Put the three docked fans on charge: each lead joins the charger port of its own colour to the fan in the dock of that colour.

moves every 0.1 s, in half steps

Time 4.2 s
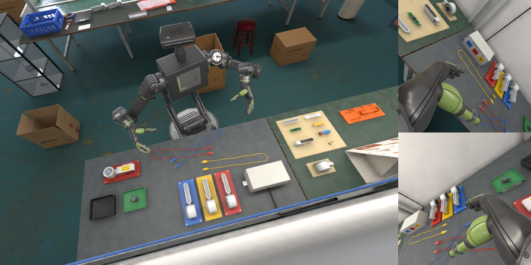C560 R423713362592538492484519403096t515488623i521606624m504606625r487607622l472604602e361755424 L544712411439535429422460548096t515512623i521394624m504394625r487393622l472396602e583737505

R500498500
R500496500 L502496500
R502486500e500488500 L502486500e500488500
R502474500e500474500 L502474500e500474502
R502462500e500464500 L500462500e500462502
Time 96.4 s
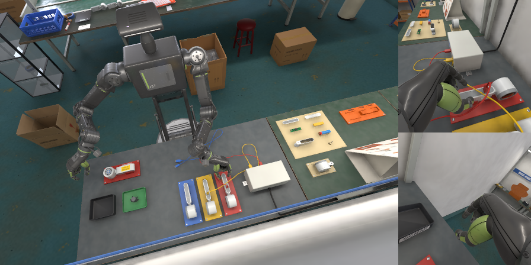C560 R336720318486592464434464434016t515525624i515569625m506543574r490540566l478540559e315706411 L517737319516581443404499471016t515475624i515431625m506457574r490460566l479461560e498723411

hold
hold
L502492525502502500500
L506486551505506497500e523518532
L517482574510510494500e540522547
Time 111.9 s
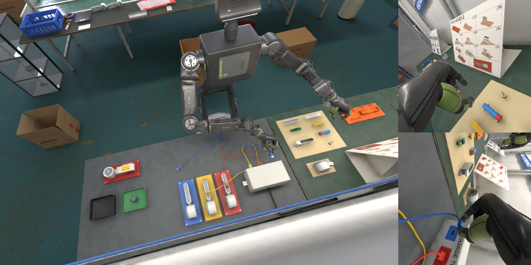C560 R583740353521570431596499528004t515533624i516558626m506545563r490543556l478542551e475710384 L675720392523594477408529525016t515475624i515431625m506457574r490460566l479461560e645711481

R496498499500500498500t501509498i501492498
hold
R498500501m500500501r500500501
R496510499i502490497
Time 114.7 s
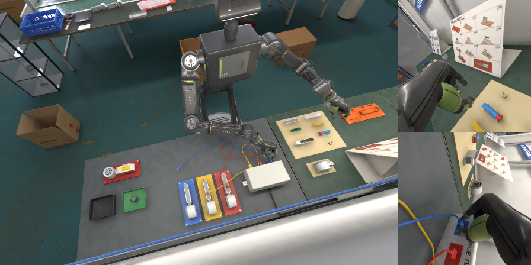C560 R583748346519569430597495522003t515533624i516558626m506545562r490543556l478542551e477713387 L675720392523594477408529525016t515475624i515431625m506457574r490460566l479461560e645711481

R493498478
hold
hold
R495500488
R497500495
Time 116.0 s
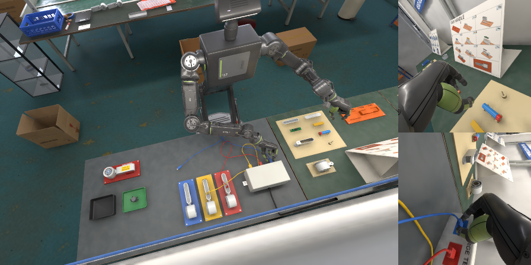C560 R583748345519569430598495521007t516531624i516561626m506545562r490543556l478542551e477713387 L675720392523594477408529525016t515475624i515431625m506457574r490460566l479461560e645711481

R493500521501498504500
R491502529501496504500t500499500i499503500m500500502r500499501l500499501
R489504526i499502499r500497503l500500503
R494502517t499501500m500499507r500498506l500499504
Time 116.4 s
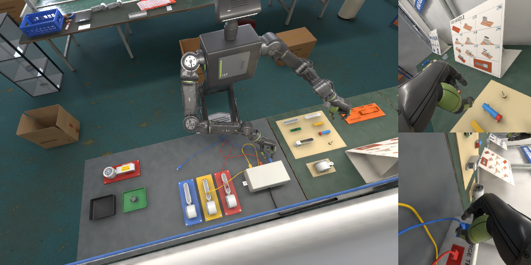C560 R582749350518570431597498523010t516529624i515564625m506545564r490540558l478541553e475714387 L675720392523594477408529525016t515475624i515431625m506457574r490460566l479461560e645711481

R497500505502500500500m500499504l501497504
Rm500499507r500500503l501498504
Ri500499500m500500505r500500502l501499504
Rm500500505r500500502
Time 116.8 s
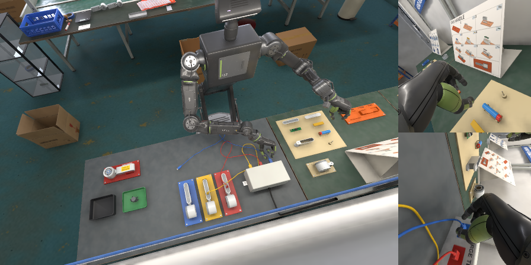C560 R582749350518570431597498523009t515530624i515565625m507543572r490540563l479539558e475714387 L675720392523594477408529525016t515475624i515431625m506457574r490460566l479461560e645711481

Rr500500502
R498496501r500500502
R496496501r500500502
R496496501
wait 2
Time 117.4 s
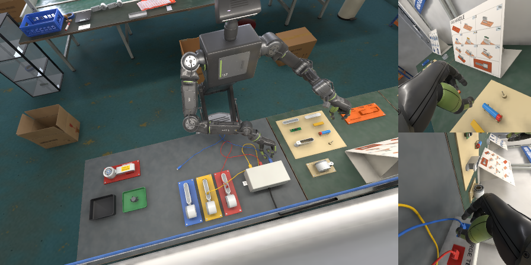C560 R581749350518570431597498523009t515530624i515564625m507543574r490540566l479539559e475714387 L675720392523594477408529525016t515475624i515431625m506457574r490460566l479461560e645711481

Rt500505500i501496500
hold
Rt500505500i500496500
Rt500501500i500497500
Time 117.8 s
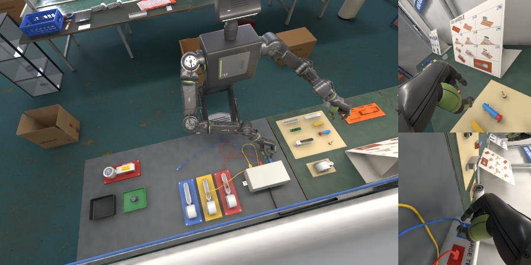C560 R581749350518570431597498523002t515535624i516560625m507543574r490540566l479539559e475714387 L675720392523594477408529525016t515475624i515431625m506457574r490460566l479461560e645711481

Rt500510497i501490497m500500499r500500499l500500499
Rt500501500i500498500m500500501r499500500l500500501
Rt501510497i502492497m500500499r500500499l500500499
Rt500497501i500503501m500500501r500500501l500500501
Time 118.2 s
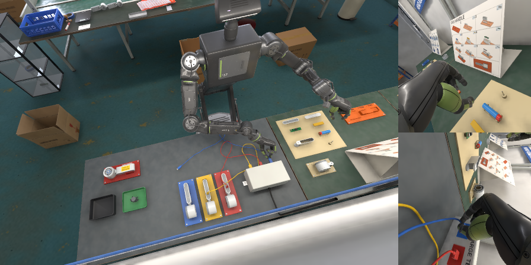C560 R581749350518570431597498523000t516539623i517555624m507543574r490540565l479539559e475714387 L675720392523594477408529525016t515475624i515431625m506457574r490460566l479461560e645711481

Rt500505498i500495498m500500499r500500499l500500499
Rt501512495i502488495m500500497r500500497l501500498
Rt501515494i502486494
Rt501514495i502487495m500500497r500500497l501501497
Rm500500497r500500497
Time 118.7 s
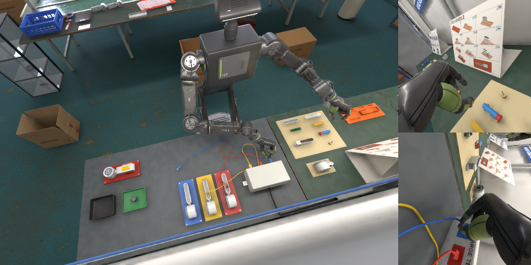C560 R581749350518570431597498523000t515540623i516555624m507544571r490540563l479539557e475714387 L675720392523594477408529525016t515475624i515431625m506457574r490460566l479461560e645711481

Rt501513495m500500497l500500498
Rt501512496i502488496m500500497r500500497l500500498
R499498498t501510497i502490497m500500497l500500498
R501498496t501509497i502492497m500500497r500501497l500501498
R500498492t500507498i501494498m500500497l500501498
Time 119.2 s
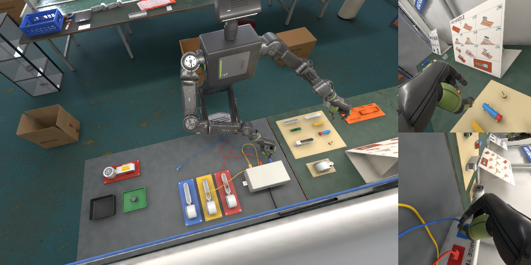C560 R582749350518570431597498523000t516539624i517554625m507544566r490540558l479540553e475714387 L675720392523594477408529525016t515475624i515431625m506457574r490460566l479461560e645711481

R499498489t500505499i500496499m500501498
R497496487t500503499i500498499m500501500r500502500l500501500
R496496484t500502500i500499500m500500502r500501501l500500501
R496496484m500499503r500500502l501500502
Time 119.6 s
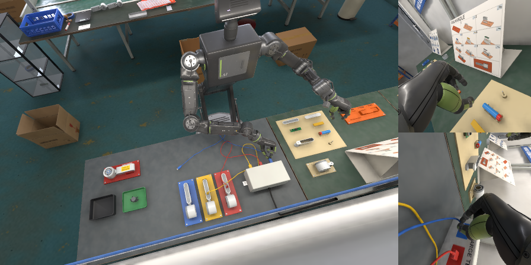C560 R582749350519571432597497524000t517540624i517555625m507545565r490542558l478541552e475713387 L675720392524594477408529525016t515475624i515431625m506457574r490460566l479461560e645711481

Rt498501500i499500500m500499504r500499503l501499503
Rr500499503
Rm500500503r500500503l500499502
Rt499500500l500499502
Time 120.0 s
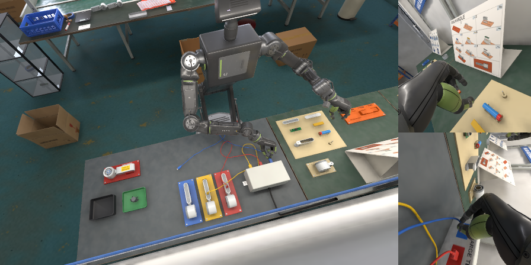C560 R582748350519571432597497524000t516539624i517555625m507543569r490541561l479540555e475713386 L675720392523594477408529525016t515475624i515431625m506457574r490460566l479461560e645711481

R496498484i500501501m500500502r500500502
R494498482m500500502l500500502
R493496478t499500500
R494496476r500500501
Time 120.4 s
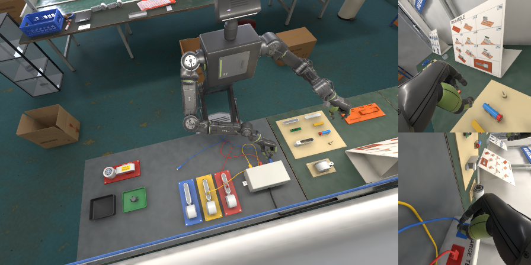C560 R582748349519571432597497524000t516539624i517554625m507543572r491541563l479539558e475713386 L675720392523594477408529525016t515475624i515431625m506457574r490460566l479461560e645711481

R494496476
R492498473
R491498471m499500501
R490498466
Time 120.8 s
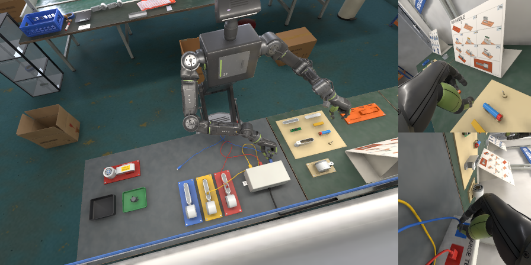C560 R582748348520571433597497525000t516539624i517554625m506543572r491541564l478539558e475712386 L675720393523594477408529525016t515475624i515431625m506457574r490460566l479461560e645711481

R489498464m500500501
hold
hold
hold
R493498480t499499500i499502500r500500501
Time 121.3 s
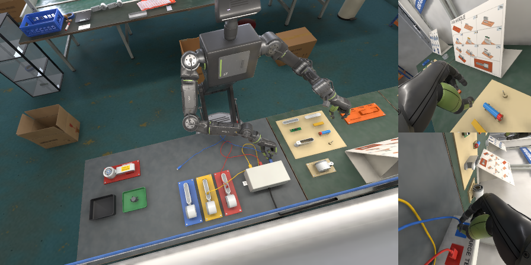C560 R582748348520572433597497525000t516539624i518555625m506543573r491541564l478539558e475711385 L675719393524594477408529525016t515475624i515431625m506457574r490460566l479461560e645711481

R496496493t499494500i498507500l500500501
R499494498t500489500i498511500m500500501r500500502
R500492500t500488500i498511500
R500484502i498512501
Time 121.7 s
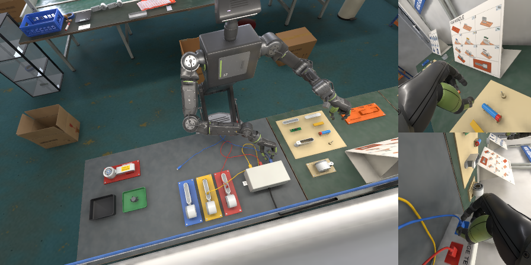C560 R581747348518570431597498523010t515529624i516564625m506543574r491541566l478539559e475712386 L675720391523594477408529525016t515475624i515431625m506457574r490460566l479461560e645711480

R499478506i499505500
R497462505i500501500
R495452505i500499500
R495454503
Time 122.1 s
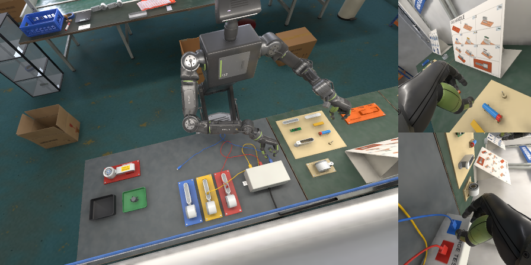C560 R581740349518570431597498523016t515525624i515569625m506543574r491541566l478539559e475710384 L675720392523594477408529525016t515475624i515431625m506457574r490460566l479461560e645711481

R498464501
R498478501
hold
hold
hold
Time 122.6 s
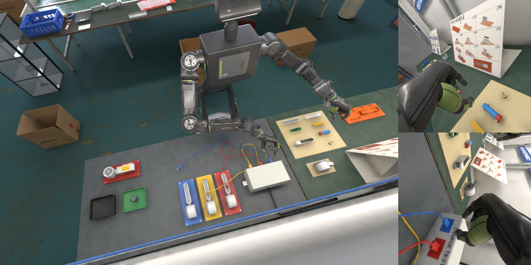C560 R581736349518570431597498523016t515525624i515568625m506543574r491541566l478539559e475708383 L675720392523594477408529525016t515475624i515431625m506457574r490460566l479461560e645711481

R482494514498502500500t500504500i500498500
R462490525498506500500t501513497i501489497m500500498r499500498l501500499
R439486530500512500500t500505499i500496499m499500500r499500500l501500500
R419486527500520502500t501512497i501488497m500500498r500500498l500500499
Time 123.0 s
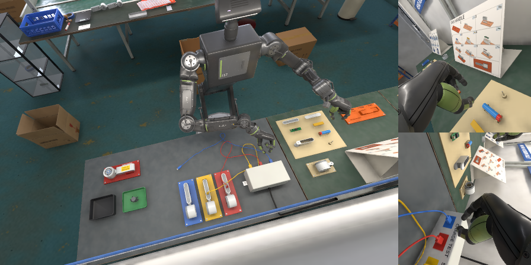C560 R574734353515570430598498519004t516534623i516561623m506543573r490541565l479539559e469710385 L675720392523594477408529525016t515475624i515431625m506457574r490460566l479461560e645711481

R400488520500526502500t499493502i499505502m500500502r500500501l500500501e435512520
R389490513498530501500e426508524
R381492505498534501500m500500502
R378494500498536501500t500497500
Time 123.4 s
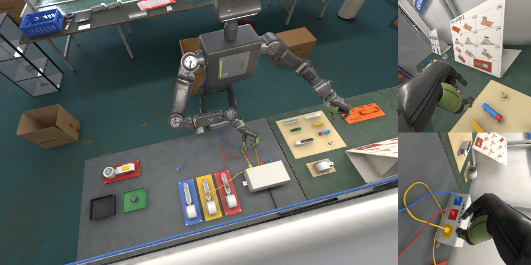C560 R551732356499569428600499498012t515528625i515566625m506543575r490541566l479539559e453713390 L675720392523594477408529525016t515475624i515431625m506457574r490460566l479461560e645711481

R377496495498538501500
R378498491498538501500
R377500487498540501500
R378504485498540501500
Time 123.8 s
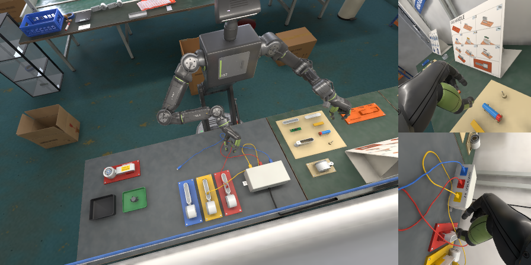C560 R524732354479568430596500470012t515527624i515566625m506543575r490541566l479539560e437711399 L675720392523594477408529525016t515475624i515431625m506457574r490460566l479461560e645711481

R380506484498538501500e433472535
R380508484498538501500
R379508481498538501500
R381512480497538503500
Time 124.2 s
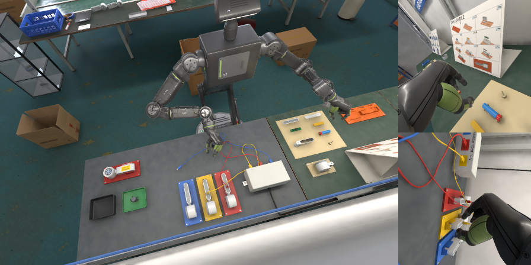C560 R497734350459567438583500445012t515527624i515566625m506543575r490541566l479539560e422705407 L675720392523594477408529525016t515475624i515431625m506457574r490460566l479461560e645711481

R382516478497536503500
R382520478498536501500
R386526479498534501500
R391530480500530502500
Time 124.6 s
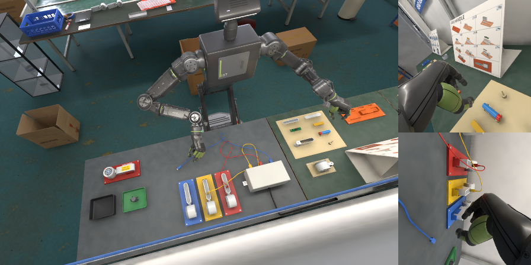C560 R472738346443565450566500425012t515527624i515566625m506543575r490541566l479539560e412697415 L675720392524594477408529525016t515475624i515431625m506457574r490460566l479461560e645711481

R407534484500526502500e475466516
R422534488498522501500e482476512
R444532492
R464528497500504500500
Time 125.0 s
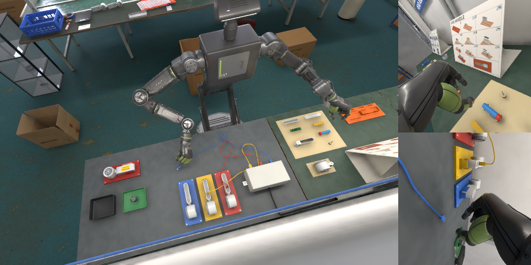C560 R454746343435564458554499416012t515527624i515566625m506543575r490541566l479539560e408691418 L675720392524594477408529525016t515475624i515431625m506457574r490460566l479461560e645711481

R482516499
hold
hold
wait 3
R502498500
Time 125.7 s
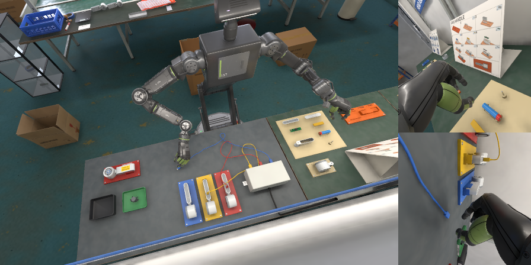C560 R452748343435564459553500416012t515527624i515566625m506543575r490541566l479539560e408690419 L675720392524594477408529525016t515475624i515431625m506457574r490460566l479461560e645711481

hold
hold
hold
R506510501500488500500
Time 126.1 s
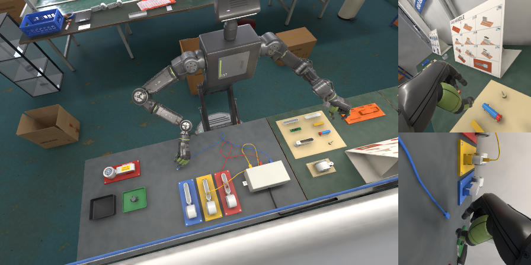C560 R453748342436564458554499416012t515527624i515566625m506543575r490541566l479539560e408691419 L675720392524594477408529525016t515475624i515431625m506457574r490460566l479461560e645711481

R512522501502478500500
R510526502502474500500
R506526501500474500500
R503526503500484500500
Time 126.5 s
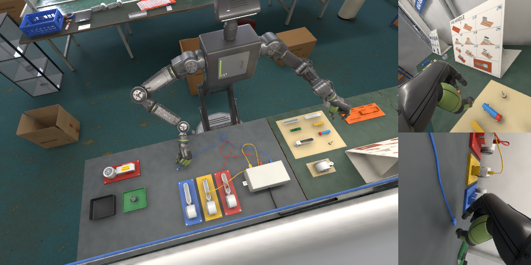C560 R455754342444564448569500427012t515527624i515566625m506543575r490541566l479539560e406689420 L675720392524594477408529525016t515475624i515431625m506457574r490460566l479461560e645711481

R504524501
R502520500
R500514500
R500506502
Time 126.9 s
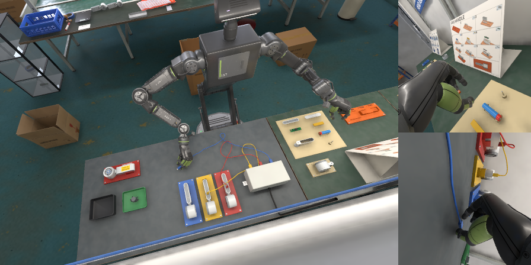C560 R455758342444564447569500428012t515527624i515566625m506543575r490541566l479539560e407691421 L675720392524594477408529525016t515475624i515431625m506457574r490460566l479461560e645711481

hold
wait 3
R498500500t501505500i501495500
hold
Ri500494500
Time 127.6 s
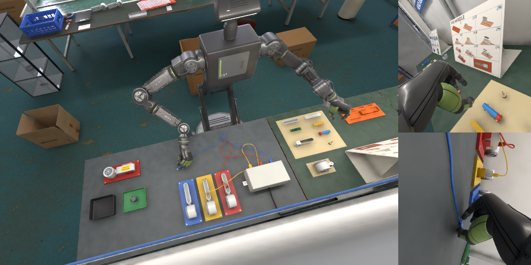C560 R455758342445564447569500428009t515530624i515565626m506543575r490541566l479539560e407691421 L675720392524594477408529525016t515475624i515431625m506457574r490460566l479461560e645711481

Rt500504500i500493499
R498504500t500504500i501493499
R498506501t500504500i501493500
R498510501t500504500
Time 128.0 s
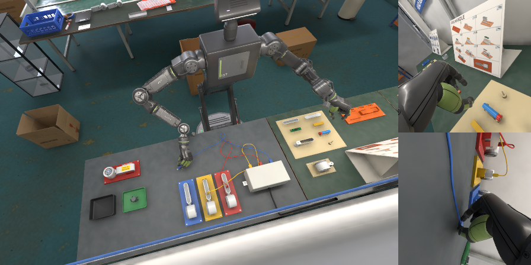C560 R455758342445564447569500428002t515534624i515560626m506543575r490541566l479539560e407692421 L675720392524594477408529525016t515475624i515431625m506457574r490460566l479461560e645711481

R496514501t500501500i500497499
R495516503t501503499i501496498m500500498r500500498l500500499
Ri501497498m500500497l500500498
Rt501505499i501494499r500500497
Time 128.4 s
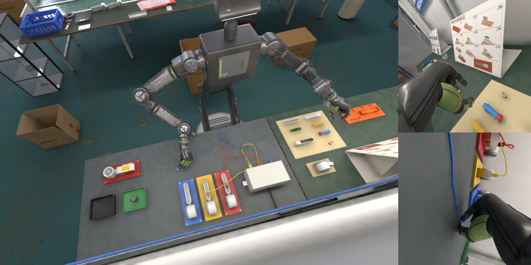C560 R455758342444563446569499428002t515534624i515560626m506544573r490541565l478539558e408692421 L675720392523594477408529525016t515475624i515431625m506457574r490460566l479461560e645711481

Rt501504499m500500498l501500498
Rt501506499i501492498
Rt501511497i502487496m500500498r500500498
R495514503t502517495i503481493m500500497r500500497l500501498
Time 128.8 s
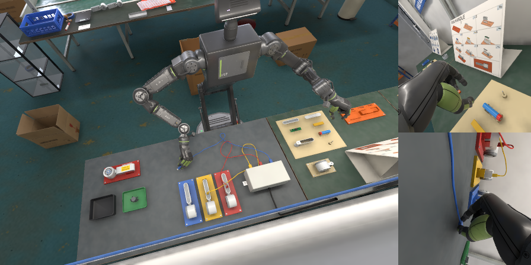C560 R456758342445563446569499428001t515536624i516559626m506544571r490540563l479539557e408692421 L675720392523594477408529525016t515475624i515431625m506457574r490460566l479461560e645711481

R495508503t503517494i504480492m500500497
R495502503t503517494i504479492m500500497r500500497l500501498
R495494503t502516494m500500497r500501497l500501498
R497490503m500500497l500501498
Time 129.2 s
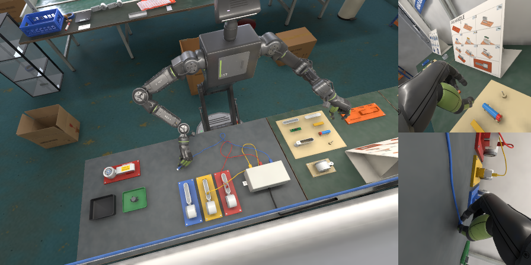C560 R455758342445564447569500428000t515537624i518559627m507544567r490541559l478541554e407691421 L675720392524594477408529525016t515475624i515431625m506457574r490460566l479461560e645711481

R498480501t502516494m500500497r500501498l500501498
R498468500t503512496i500485494r500501498l500501498
R500464502t503508498i499490497m500501498
R500464502r500501499
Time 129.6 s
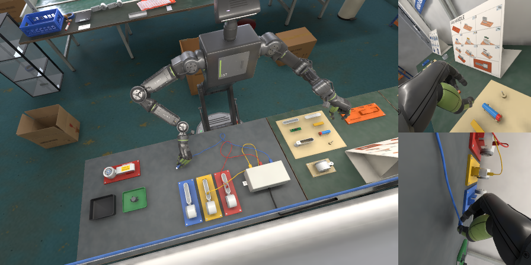C560 R455752342444564447569500428001t514535625i516558626m507544564r490542556l478542551e406687421 L675720392524594477408529525016t515475624i515431625m506457574r490460566l479461560e645711481

R500476500m500501500l501499500
R500490500t502510497
hold
hold
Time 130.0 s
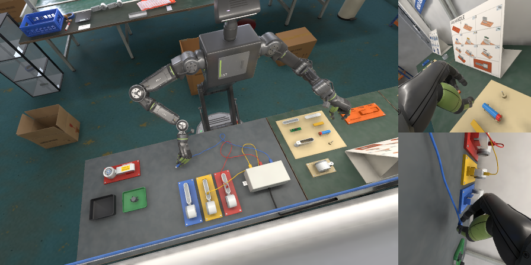C560 R455750342445564447569500428001t515535625i516558626m507545563r490542556l479541551e405686421 L675720392524594477408529525016t515475624i515431625m506457574r490460566l479461560e645711481

R500484498496508491500
R504470493494516482500
R505462489492524473500
R506460483489532464500
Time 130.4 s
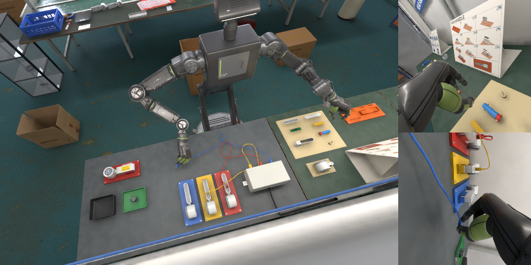C560 R456745340447569451560490421001t516535625i516558626m507545563r490542556l479541551e405686420 L675720392524594477408529525016t515475624i515431625m506457574r490460566l479461560e645711481

R507462481488536460500
R507464479488536460500
R510466476488536460500
R508468475488536460500
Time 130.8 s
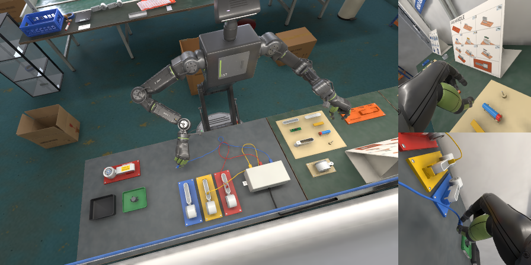C560 R458738336457580457531468410001t516535625i516558626m507545563r490542556l479541551e408690419 L675720392524594477408529525016t515475624i515431625m506457574r490460566l479461560e645711481

R508472475485536461500e520532485
R509474473485536461500
R511478472488536460500
R509480471488536460500
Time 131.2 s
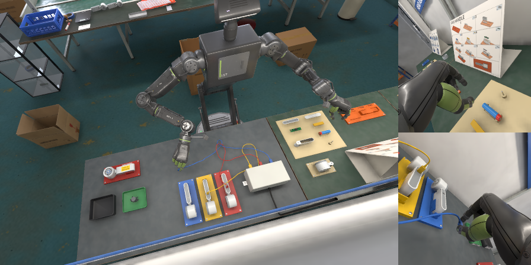C560 R461733330471587459494456410001t516535625i516558626m507545563r490542556l479541551e413698415 L675720392524594477408529525016t515475624i515431625m506457574r490460566l479461560e645711481

R509482473488536460500
R509484473488536460500
R509486471488536460500
R510488470487536462500
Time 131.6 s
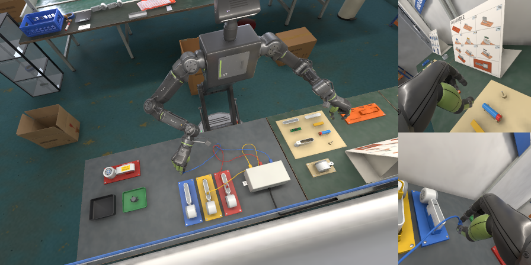C560 R463730323486590458457456421001t516535625i516558626m507545563r490542556l479541551e421707412 L675720392524594477408529525016t515475624i515431625m506457574r490460566l479461560e645711481

R510490470487536462500
R510492470487536462500e549532478
R510496468486536459500e551528478
R510498468486536459500
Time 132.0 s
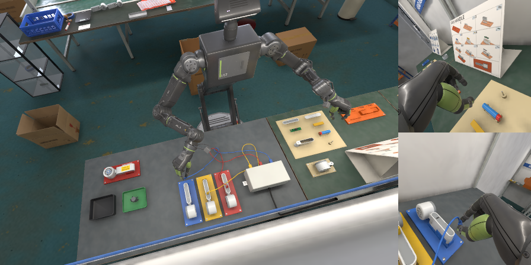C560 R466729316500587451426467441001t515535625i516558626m507545563r490542556l479541551e432715407 L675720392524594477408529525016t515475624i515431625m506457574r490460566l479461560e645711481

R510502468488536460500
R512506468487534462500
R510510470489532464500
R507514473491528469500
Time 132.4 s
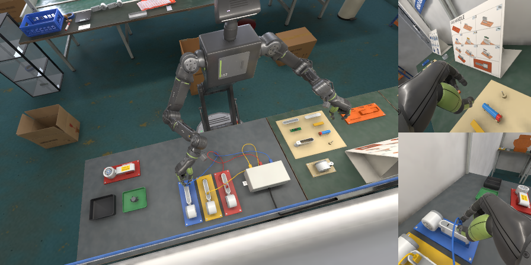C560 R469730308511581442407488466001t515535625i516558626m507545563r490542556l479541551e445720403 L675720392524594477408529525016t515475624i515431625m506457574r490460566l479461560e645711481

R505514479493518480500
R504512483495510488500
R502506492497506495500
hold
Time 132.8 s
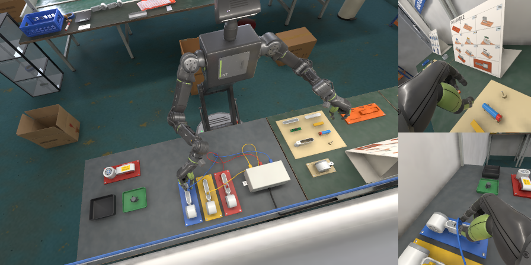C560 R470733304513577438403497476001t515535625i516558626m507545563r490542556l479541551e451722401 L675720392524594477408529525016t515475624i515431625m506457574r490460566l479461560e645711481

hold
R498498501
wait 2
R498498501
R496498501
